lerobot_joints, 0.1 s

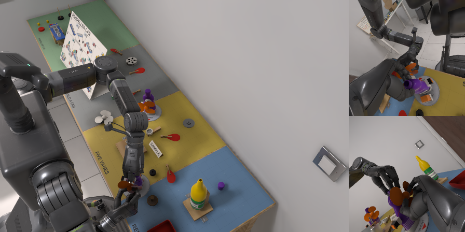R joints 6 57 -93 118 74 87 12, 229 -150 98, 68 73 3, 66 -63 40, 9, tips 18 30 105, 19 64 106, 6 45 63, -10 43 56, -22 42 50. L joints 81 9 -91 105 100 -60 -38, 251 -119 133, 1 1 -100, 62 79 2, 23, tips 15 -18 125, 22 -55 123, 6 -56 122, -10 -43 56, -22 -42 51. Torso joints 316. Base. Camera 97 -693 1168, 33 55 -77, 86 -51 0
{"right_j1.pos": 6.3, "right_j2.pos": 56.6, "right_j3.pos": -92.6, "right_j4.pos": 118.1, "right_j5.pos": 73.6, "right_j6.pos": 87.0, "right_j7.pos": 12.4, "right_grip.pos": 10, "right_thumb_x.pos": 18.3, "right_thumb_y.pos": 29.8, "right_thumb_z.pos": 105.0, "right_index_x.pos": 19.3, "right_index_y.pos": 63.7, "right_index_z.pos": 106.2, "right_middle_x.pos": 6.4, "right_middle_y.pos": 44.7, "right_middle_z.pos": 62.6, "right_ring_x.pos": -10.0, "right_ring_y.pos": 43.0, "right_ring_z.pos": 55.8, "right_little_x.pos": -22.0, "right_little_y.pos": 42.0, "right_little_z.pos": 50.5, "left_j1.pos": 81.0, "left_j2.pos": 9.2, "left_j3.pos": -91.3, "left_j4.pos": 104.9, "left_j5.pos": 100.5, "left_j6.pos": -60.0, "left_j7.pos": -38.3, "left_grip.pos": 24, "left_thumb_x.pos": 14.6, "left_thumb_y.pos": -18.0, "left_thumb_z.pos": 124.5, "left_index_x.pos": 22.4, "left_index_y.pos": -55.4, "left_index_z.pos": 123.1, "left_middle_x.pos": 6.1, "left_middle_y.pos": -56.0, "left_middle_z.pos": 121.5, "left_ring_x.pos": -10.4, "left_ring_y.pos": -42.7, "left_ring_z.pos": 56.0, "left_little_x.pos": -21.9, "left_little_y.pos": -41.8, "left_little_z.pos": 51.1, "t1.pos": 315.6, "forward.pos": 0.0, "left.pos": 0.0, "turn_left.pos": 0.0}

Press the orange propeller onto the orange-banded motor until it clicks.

{"right_j1.pos": 7.1, "right_j2.pos": 55.0, "right_j3.pos": -91.8, "right_j4.pos": 118.4, "right_j5.pos": 74.6, "right_j6.pos": 85.4, "right_j7.pos": 10.9, "right_grip.pos": 0, "right_thumb_x.pos": 17.1, "right_thumb_y.pos": 36.0, "right_thumb_z.pos": 102.8, "right_index_x.pos": 20.8, "right_index_y.pos": 49.4, "right_index_z.pos": 101.1, "right_middle_x.pos": 6.4, "right_middle_y.pos": 44.7, "right_middle_z.pos": 62.5, "right_ring_x.pos": -10.1, "right_ring_y.pos": 43.2, "right_ring_z.pos": 55.8, "right_little_x.pos": -21.6, "right_little_y.pos": 42.0, "right_little_z.pos": 50.4, "left_j1.pos": 79.5, "left_j2.pos": 8.5, "left_j3.pos": -92.0, "left_j4.pos": 104.4, "left_j5.pos": 100.1, "left_j6.pos": -58.6, "left_j7.pos": -38.8, "left_grip.pos": 9, "left_thumb_x.pos": 17.3, "left_thumb_y.pos": -50.7, "left_thumb_z.pos": 116.2, "left_index_x.pos": 21.7, "left_index_y.pos": -51.7, "left_index_z.pos": 121.7, "left_middle_x.pos": 6.2, "left_middle_y.pos": -55.3, "left_middle_z.pos": 121.1, "left_ring_x.pos": -10.6, "left_ring_y.pos": -42.9, "left_ring_z.pos": 55.6, "left_little_x.pos": -21.2, "left_little_y.pos": -40.9, "left_little_z.pos": 51.9, "t1.pos": 315.3, "forward.pos": 0.2, "left.pos": 0.0, "turn_left.pos": 0.0}
